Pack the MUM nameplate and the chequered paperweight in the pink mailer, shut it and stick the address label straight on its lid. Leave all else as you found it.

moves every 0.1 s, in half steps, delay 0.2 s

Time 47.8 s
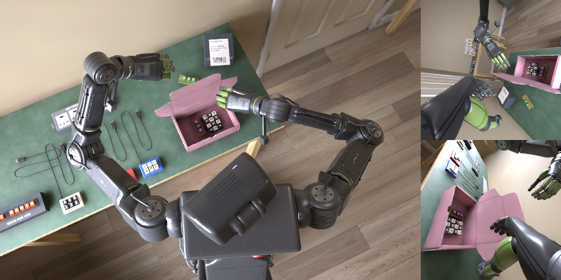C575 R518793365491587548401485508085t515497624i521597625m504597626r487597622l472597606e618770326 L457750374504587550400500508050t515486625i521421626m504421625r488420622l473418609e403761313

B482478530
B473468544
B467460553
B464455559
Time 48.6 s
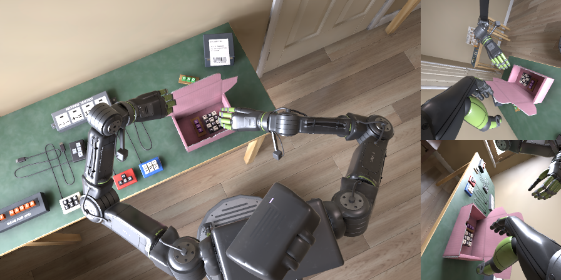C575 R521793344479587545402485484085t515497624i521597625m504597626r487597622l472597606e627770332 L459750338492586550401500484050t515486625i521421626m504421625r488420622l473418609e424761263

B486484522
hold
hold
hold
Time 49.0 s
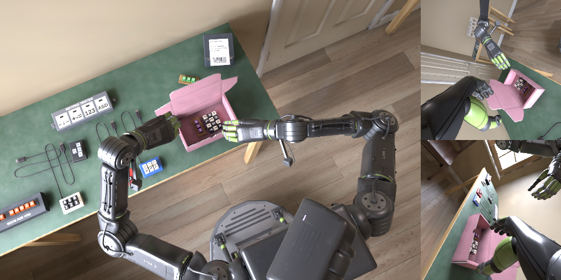C575 R523793337475587543404485475085t515497624i521597625m504597626r487597622l472597606e629770335 L463750325487586549403500474050t515486625i521421626m504421625r488420622l473418609e432761250

hold
hold
hold
hold
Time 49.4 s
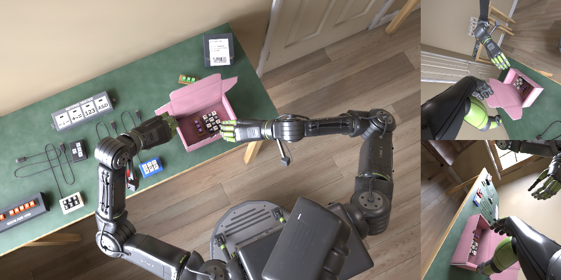C575 R521794338476587543404486475085t515497624i521597625m504597626r487597622l472597606e629770335 L461751327488587548403500475050t515486625i521421626m504421625r488420622l473418609e432761251

hold
hold
hold
R503496504500496500500t500509500i500491500m500492500r500492500l500493503 L510502507498498510500
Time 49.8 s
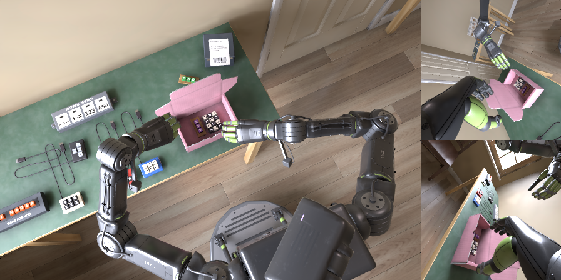C575 R522793338476587543404485475085t515497624i521597625m504597626r487597622l472597606e629770335 L462750326487587549403500475050t515486625i521421626m504421625r488420622l473418609e432761251

R505494509502492501500t500512500i500487500m500489500r500488500l500489503 L521506517494496522500
R504492515503490499500t500512500i500488500m500489500r500488500l500489502 L529512527491494533500
R504492520501488498500i500499500m500493500r500494500l500495501 L532518535490492540500
R504490524503484499500t500505500i500497500m500499499r500495500l500496500 L529520538495492544500
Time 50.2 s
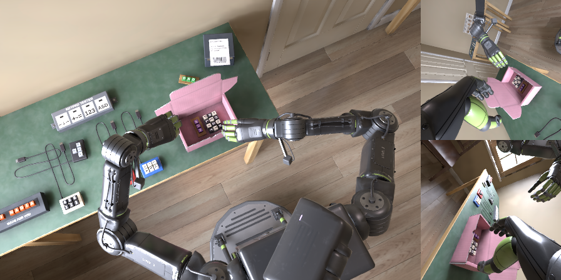C575 R522793340474587542406486470063t515508624i521585625m504587626r488586622l473586609e630769335 L464752330473586544405485472050t515486625i521421626m504421625r488420622l473418609e433758256

R502490528503482499500i500495500m500495500r500496500 L520522538500492547500
R502488529503480499500t500503500i500495500m500495500 L512526535505496546500
R502488528504480497500t500503500i500499500m500499500r500498500 L506528534508500544500
R502488528504480497500t501511499i500495500m500498499 L501530531511506543500
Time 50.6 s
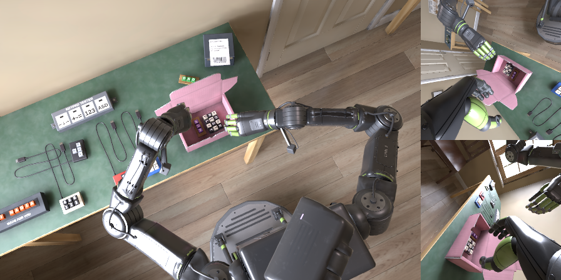C575 R522791345470587540409487459055t515512624i521581625m504582625r488581622l473582609e631764336 L467757338447574541416457468050t515486625i521421626m504421625r488420622l472418609e438753266

R502490528503480499500t500503500i500498500m500498500 L495534529514512542500
R502488529503482499500t500508499i500494500m500495500 L492538523513520539500
R502488529504482497500t499495500i500501500m500499500 L489540519510528536500
R501488527504480497500i500502500m500501500 L485538513509534528500
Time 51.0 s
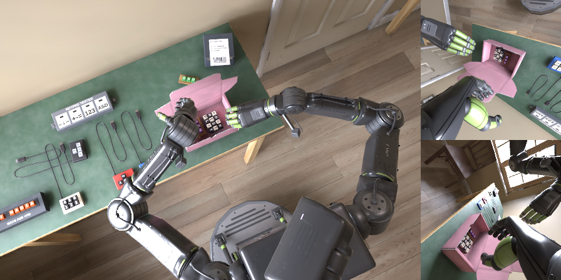C575 R523789352465586537417489446045t515519624i521578625m504579625r488580622l473582609e630762337 L467763345429550550431435468050t515486625i521421626m504421625r488420622l472418609e439755267

R501488527503480499500 L483538508505538522500
R501488527503480499500 L479534501499542515500
R502490528504480497500 L479530497494544508500
R502490528504480497500 L477524493488542497500
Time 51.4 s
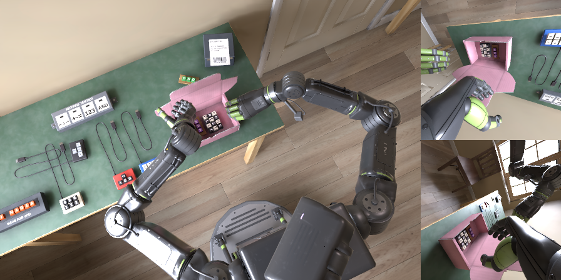C575 R523787358461586533426491434049t514515624i521579625m504579625r488580622l473582609e626761339 L464772349437533570439423482050t515486625i521421626m504421625r488420622l472418609e435759258

R502488529505480498500 L475518493484538486500
R502488529503480499500 L475510493481532475500
R502490529503482499500 L477502493480526468500
R503490530504482497500 L482498496479518466500
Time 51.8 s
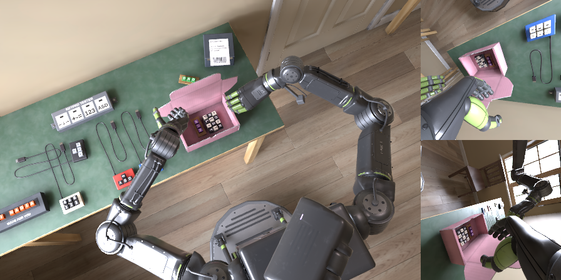C575 R523785365458586528437494423050t514515624i521579625m504579625r488580622l473582609e620760341 L459778349463543582434426509050t515486625i521421626m504421625r488420622l472418609e431758250

R504490529504480497500 L487500499475512464500
R504490529504480497500 L490500502473508463500
R502488529504482497500 L492500503473506463500
R502490529504482497500 L494500504472504465500
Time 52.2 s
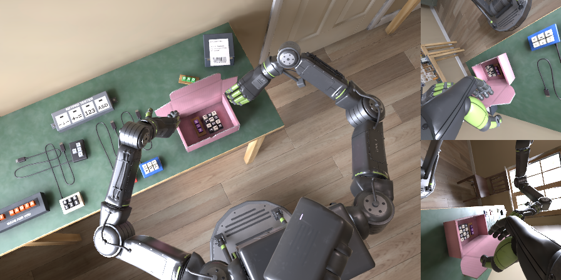C575 R523783372455586522451497413050t514515624i521579625m504579625r488580622l473582609e613757343 L456779348490566574417453531050t515486625i521421626m504421625r488420622l472418609e432757253

R501490525504482497500 L494502504470502466500
R502490519503486499500 L493500506469498468500
R504492515503488499500 L491498505471496473500
R503494512503492499500 L492494503476498480500
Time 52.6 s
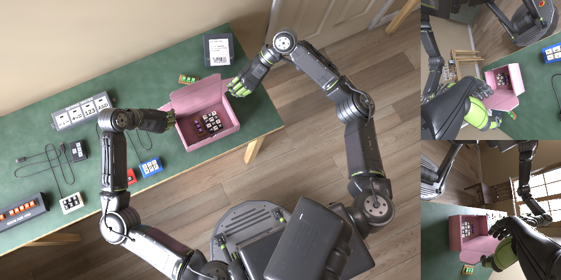C575 R523781378453587518462499408050t514515624i521579625m504579625r488580622l473582609e604753344 L455780349509580559410481539050t515486625i521421626m504421625r488420622l472418609e437755264

R501496507501494498500 L495494502484498488500
L498496499492498494500
hold
hold
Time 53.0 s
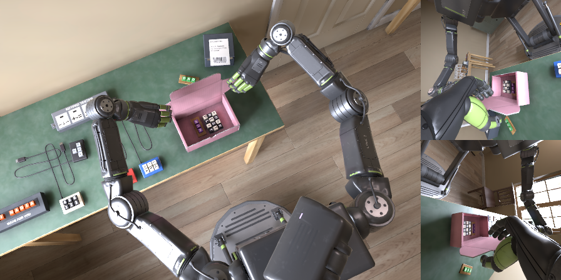C575 R523781381453587516468500405050t514515624i521579625m504579625r488580622l473582609e600751345 L453780350520586546408500539050t515486625i521421626m504421625r488420622l472418609e441752271

hold
hold
R503498499
R497508505 L503508508
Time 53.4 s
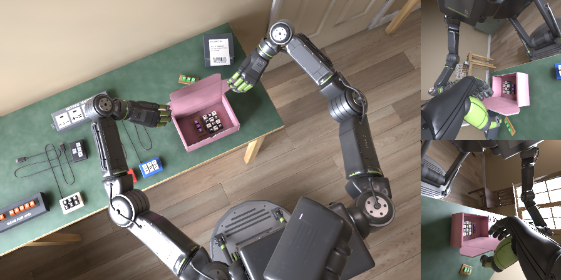C575 R523781381453587516467500405050t514515624i521579625m504579625r488580622l473582609e600751345 L453780349520586546408500539050t515486625i521421626m504421625r488420622l472418609e441752271

R489526515 L503526521
R479542517502502501500 L508540530
R474548508 L515546529
R477542498500504500500e478510494 L519542520499498502500
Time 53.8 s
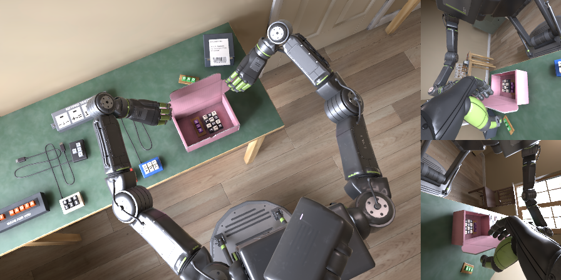C575 R520788384453587517467500406050t514515624i521579625m504579625r488580622l473582609e595752344 L454786355520586546408501539050t515486625i521421626m504421625r488420622l472418609e445752275

R481530489500510500500 L524532509499492502500
R487516485500518500500 L522518499500484500500
R494506484500528500500 L517506492502472501500e470528460
R499498484500534500500 L513500491500466500500
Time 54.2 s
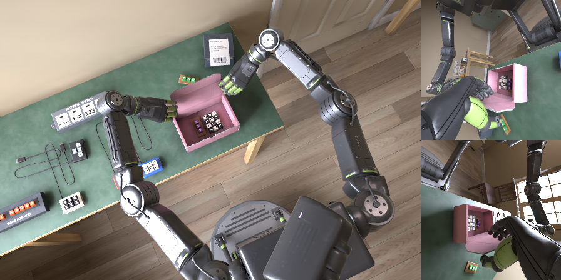C575 R516794382455587521457500410050t514514624i521579625m504579625r488580622l473582609e596756344 L458793357515587547405500531050t515486625i521421626m504421625r488420622l472418609e446757275

R500496482500536500500 L515498492500464500500
R497498483498536499500t501500500 L517496492500464500500
R495496482497534501500t501501501 L517496492500464500500t500499500
R494498480497534501500 L519498491498464499500
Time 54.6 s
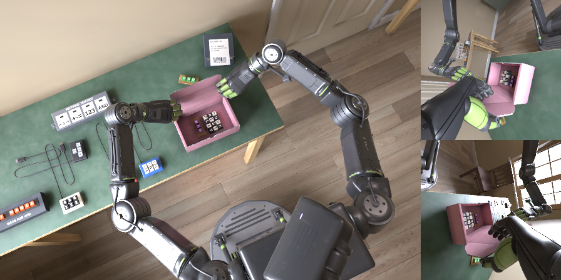C575 R515794380462587531437501422051t514513624i521579625m504579625r488580622l473582609e606759343 L460793356503587549400500507051t515487625i521421626m504421625r488420622l474418609e440762264

R493498477498536499500 L522498491498464499500
R490498475498536499500i500499500r500496500l499496500 L526496492498464499500t501497500l498500500
R487498476498536499500t502510499i500496500m500498500r500494500l499494500 L529496496498464499500l497500500
R481498475496534498500t502516498i500492499m500496499e498488504 L531498499498466499500t501496500e494496493
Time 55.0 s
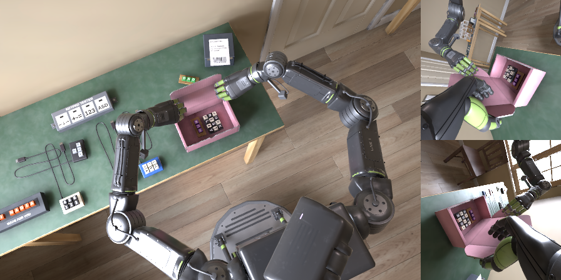C575 R514794376472588539418500442053t514511625i521579625m504579625r488579622l473581609e612760342 L464793354490588547402500480052t514488625i521421626m504421625r488420622l474418609e436765257

R475498473496534498500t502518497i500492499m500496499 L537498502496466498500
R469496472498528499500t501510499i500497500m500498500 L539496505496472498500t501495499
R465496477497518501500t500493501i500507501m500504501r500506500l500505500 L541496511498482499500l498499501
R473496483497508501500t499489501m500504501 L533498509498490499500
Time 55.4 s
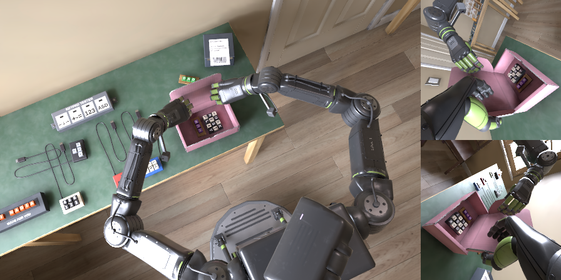C575 R509794371484589543407500464035t516523623i521571625m504575624r488574622l472576609e611758343 L471793355480589541410500457051t515487624i521421626m504421625r488420622l472419609e436764257

Rt499490500i500506500 L516498503t501496500
Rt500496500 Lt501496500l499499500
R501498498t501499500l500501500 Ll500499499
Rt501502500
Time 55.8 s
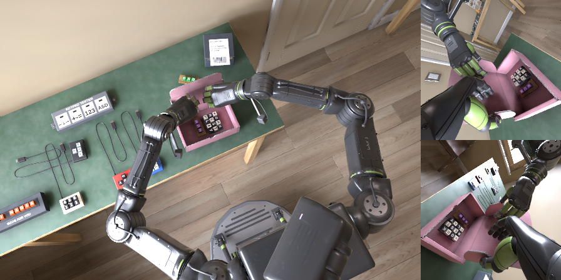C575 R505794369485589543406500467055t514509624i521579625m504579625r488580622l473581609e608758343 L475793356478589540412500453050t515486624i521421626m504421625r488420622l472418610e437764259

Rt502504500 L503498499t501497500
R503498499t501502500i500495500m500495500r500495500l500495500 L501498498t500499500i500505500m500505500r500505500l500505500
R507500499500498500500 L500498496500502500500l500506500
R509500500i500495500m500495500r500495500l500495500 L496498494t500500501i500505500m500505500r500505500l500506500
R509498500498498499500i500495500m500495500r500495500l500495500 L494498495500502500500i500506500m500505500r500505500l500506500
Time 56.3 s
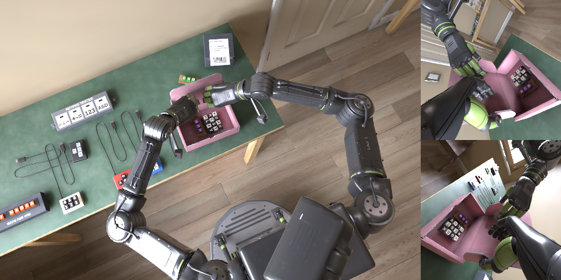C575 R506794369485589543406500467053t515508624i521577625m504577625r488578622l473579609e608758343 L475793356479589540412500453047t515486624i521423626m504423625r488423622l472420609e437764259

R509498500i500495500m500495500r500495500l500495500 L494500495t500499500i500506500m500505500r500505500l500506500
R508500502500498500500i500495500m500495500r500495500l500495500 L495500496498502499500i500506500m500505500r500505500l500506500
R508500502500496500500i500495500m500495500r500495500l500495500 L496500494498504499500i500506500m500505500r500505500l500505500
R508498502500496500500i500495500m500495500r500495500l500495500 L495498496t500499500i500506500m500505500r500506500l500505500
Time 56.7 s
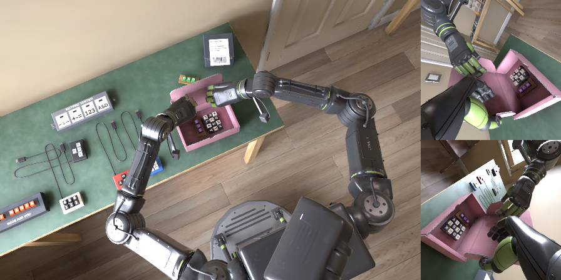C575 R507794370485589542406500465047t515508624i521570625m504570625r488571622l473573609e609758343 L473793355479589540411500454042t515487625i521431626m504430625r488429622l472428609e436764258

R509498500i500495500m500495500r500495500l500495500 L494498495500502500500i500506500m500505500r500506500l500505500
R509500500500498500500i500495500m500495500r500495500l500495500 L494498495500502500500i500506500m500505500r500506500l500505500
R508498502i500495500m500495500r500495500l500495500 L496500494500502500500i500506500m500505500r500506500l500505500
R508498502500498500500i500495500m500495500r500494500l500495500 L496500494500504500500i500506500m500505500r500506500l500505500
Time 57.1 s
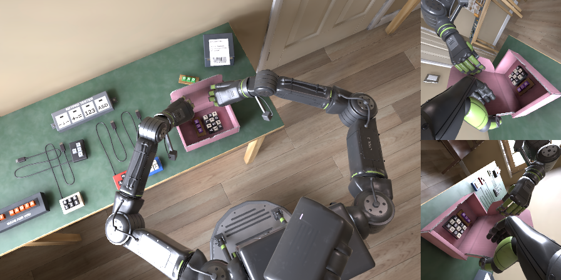C575 R509795370484589542407500463040t515509624i521564625m504564625r488565622l473567609e611758343 L472793354481590540410500457036t514487625i521438626m504436625r488436622l472435609e436764257

R508498502500496500500i500495500m500495500r500494500l500495500 L495498496i500506500m500505500r500506500l500505500
R508498502i500495500m500495500r500494500l500495500 L495498496500502500500i500506500m500505500r500506500l500505500
R508498502500498500500i500495500m500495500r500494500l499495500 L495498496500502500500i500506500m500505500r500506500l500505500
R509500500500498500500i500495500m500494500r500494500l499495500 L494498493500502500500m500505500l500505500
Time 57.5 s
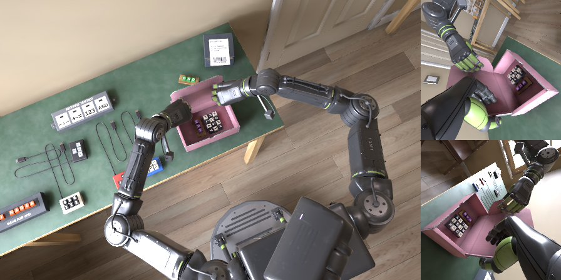C575 R510795371483590541408500461034t515509624i521558625m504558626r488558622l473560609e612758343 L470794354482590540409500459028t514487625i521445626m504442625r488444622l472441609e435764256

R508500502i500495500m500495500l499495500 L496498494498502499500m500505500
R504498500t500511500i500498499m500500499r500496500l500495500 Lt501488499i500504499m500500499r500505499l500506500
Rt501513499i500499498 Lt501483498i500504498m500500499
Rm500502499 Lt502480496i500506497m500501498r500504500
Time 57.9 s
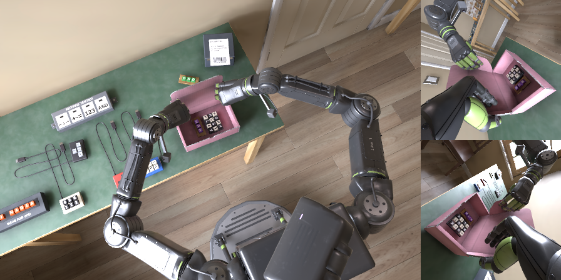C575 R512795371482590541408500460027t515510624i521552626m504551626r488551622l473554609e612758343 L469794353483590540408500460021t514486625i521452625m504448625r488449622l472447609e435764256

Rt500511499i500496500m500496500r500497499l500497500 Lt501488498i500503499m500501500
Rt500510499i500495500m500495500 Lt500491498m500501499r500502499
Rt500509499m500496499r500498500 L501498498i499502500r501503498
R500496496t501508499i499496499m500498499 Lt500488498i499505498m500506500l501501500
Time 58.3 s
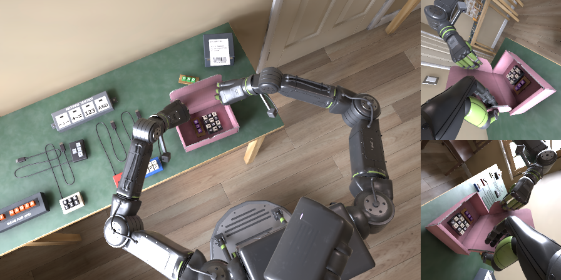C575 R512795371482590541408500460013t515523624i521550625m504551625r487548622l473551609e612758343 L469794353483590540408500460004t516471623i521456623m504448624r487452622l472450609e435764256

Rt500501500i500501500m500501500
R502498496t500505500i500496499m500496501r500498499 L501496498r500502499
Rt500506499m500496500 Lt500488497m500504499
L501498498l500501499
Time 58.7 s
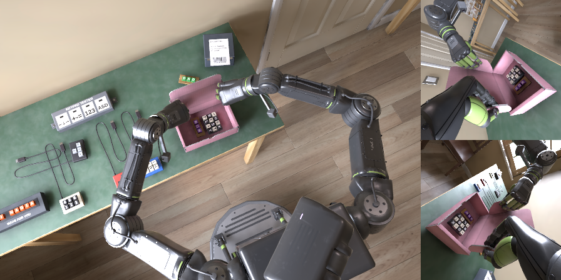C575 R512795371482590541408500460006t516527624i521546624m504549624r487548622l473549609e612758343 L469794353483590540408500460000t516469623i520456623m504453624r488452622l472451610e435764256

Rt500507498i499498499
R502498496t501509498i500498499m501498499r501498499 L504498497502500501500
R494500489504500502500t501510498i500498499m501497499 L511500496505500503500
R490504480511500505500t501512497i500498499 L520504494511500505500
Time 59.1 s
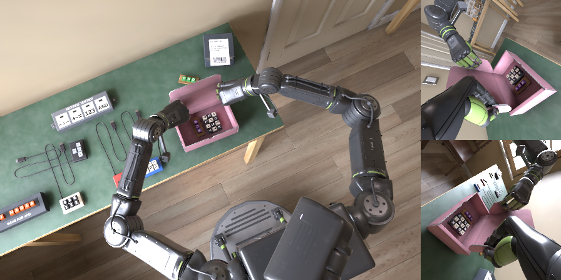C575 R512795371482590541408500460000t515529624i520543623m504546625r487547622l473549609e613758343 L469794353483590540408500460000t516469624i520456623m504454625r487452622l472451609e435764256

R495510473520500509500 L522510486520500509500
R507516470525500512500t501514497i499497499 L518516475528500511500
R513522468530500512500 L515522472530500512500
R512526470532500513500 L514524471531500514500
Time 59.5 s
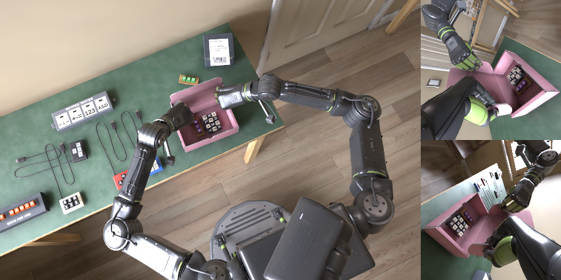C575 R511797367477582552408500460000t515529624i521543623m505544624r488546621l473549609e617762341 L473796350477582552408500460000t516469624i520456624m504455624r488454621l472451609e433767249

R513528473531500514500t501512497i499494498m500498499 L513528473531500514500t500487497i499506497
R511530476529500514500 L513530477531500514500
R509532480530500512500 L512530479531500514500
R510534483532500513500 L509532480529502514500i500508497m500501500
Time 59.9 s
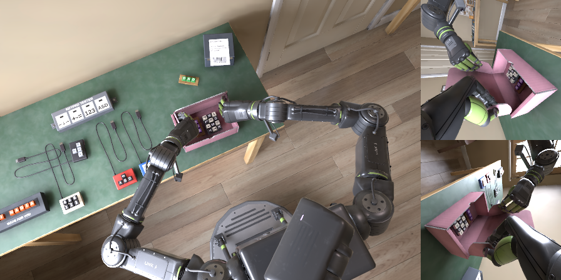C575 R513801362470567568408500460000t516531624i520544623m505544624r488546621l473549609e624771336 L475800346470567568409500460000t516469624i520455624m504455624r488454621l472451609e433774237

R509536485531500514500 L509534482529502514500
R509536486531500514500 L509536485531500514500
R508536488532500513500 L509536486532500513500
R507534490530502512500e510560445 L508532488527500513500
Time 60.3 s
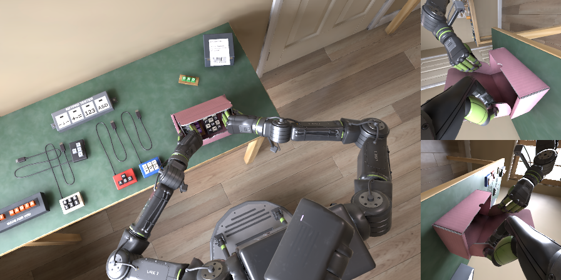C575 R514808358463544582409499459000t515530624i520544623m505544624r488546621l473549609e629785326 L477807342464544582408500460000t516468624i519454624m504455625r488454621l472451609e437784227

R505524494519502507500e505536465 L504522491516500508500
Re500514487 L504508497505500503500
R502502501500500500500
hold
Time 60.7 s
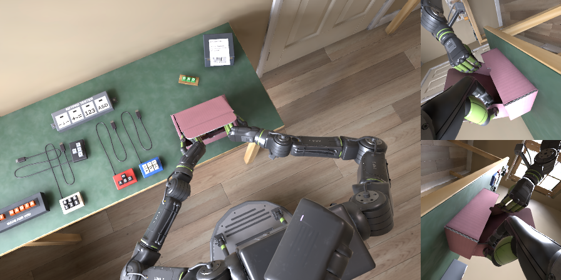C575 R515812356462530587408500460000t515530624i520544623m505544624r488546621l473549609e630793319 L477811340462530588408501460000t516468624i519454624m504455625r488454621l472451609e443792221

R502500501
hold
hold
L502498496t499492498i501508497
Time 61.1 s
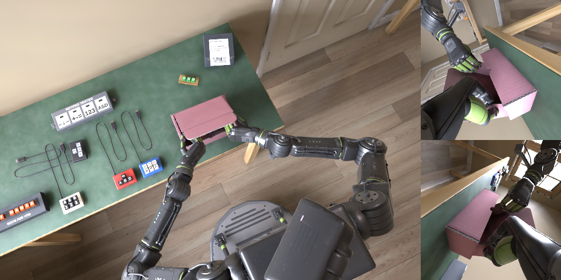C575 R515812356462530587409500460000t515530624i520544623m505544624r488546621l473549609e630793319 L477811340462530587408500460000t516468624i519454624m504455625r488454621l472451609e443792221

L503496493t500497499i500502499m501500500
L507494486t500501500i500499500m500499500r500499500l500499500
L512490475500502500500t500502500i499496501m500496500r500496500l500496500
L517482459t500503500i499492502m499494500r500494500l500495500
L511480448502502501500t499514499i499474501m499477500r499481501l498478501
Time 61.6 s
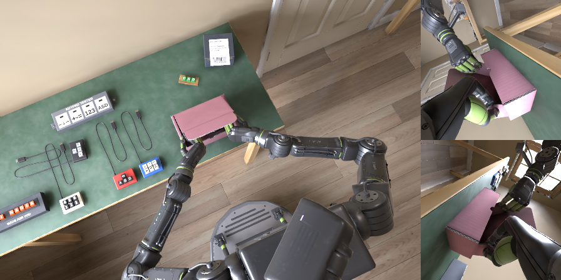C575 R515812356462530587408500460000t515530624i520544623m505544624r488546621l473549609e630793319 L478811338462531587408500460001t516471624i519456623m504455625r488453621l472451609e442791218

L476486447t499528499i500462502m500466501r499470502l500474502
L434492453500502500500t499531499i501466500m500464501r500468501l500468500
Rt501512496i500496498m500497498 L410496457t499515499i502476499
L405496466498498499500t499500500r501487499l501487497
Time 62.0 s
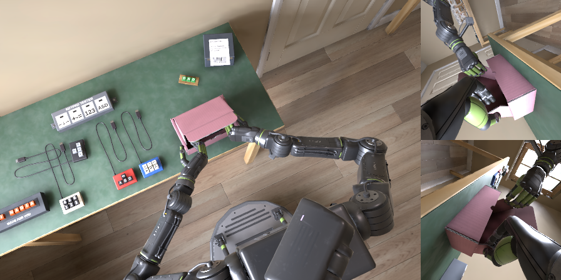C575 R515812357462530587408500460000t515530624i520543623m505544625r488546621l473549609e630793319 L476808328464530588408500462051t515492625i518426626m503426626r487428623l471426611e438783207

L414490499492486498500t500494500m501497499r500493499
L427484538485474495500i501499500l501497499
Ri500498499 L446480572479468492500e491512571
L466478590476470491500e498526598
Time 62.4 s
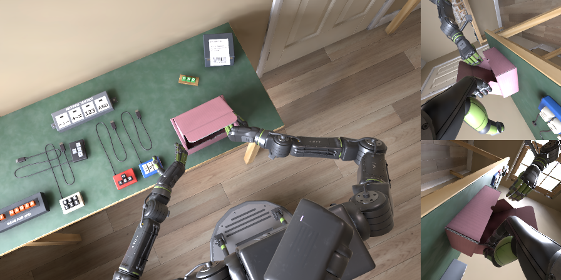C575 R515812356462530587408500460000t515530624i520542623m504544624r488546621l473549609e630793319 L456807325459535584410500456073t515497624i520410625m504410625r487410622l472409608e432772206

L486478600474480485500e500514617
L499482601474490481500e504498623
L516490598475500482500e511492622
L534504593478510485500e521492616
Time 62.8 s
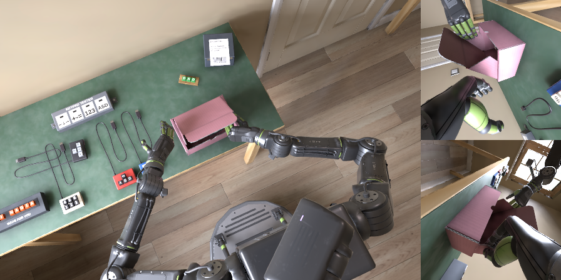C575 R515812356462530587408500460000t514530624i520542623m504544624r488546621l473549609e630793319 L448804344449553567420498441072t515497624i521410625m504410625r487409621l473408608e432775230

L549514583482516487500e530496605
L558522574485520489500
L562530569487524490500
L562532560489522490500
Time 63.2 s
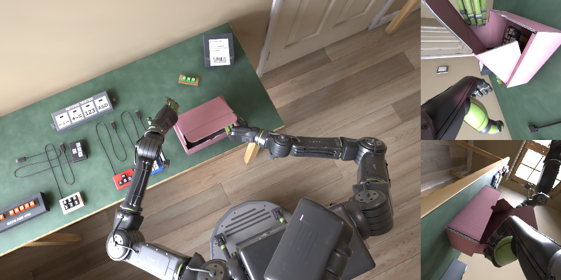C575 R515812356462530587408500460000t514530624i520543623m504544624r488546621l473549609e630793319 L457807364461569561415497448072t515497624i521410625m504410625r487409621l473408608e438773253

L552534531493516492500
L536534499497510496500
L520528481501504498500
L512522475
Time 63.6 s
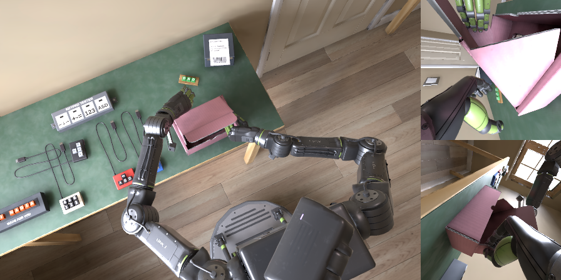C575 R515812356461530587409500460000t514530624i520543623m504544624r488546621l473549609e630793319 L470816374475576560408499462072t515497624i521410625m504410625r487409621l473408608e446776264

L504512482
hold
hold
R502498496t501510498i500499500m500498499
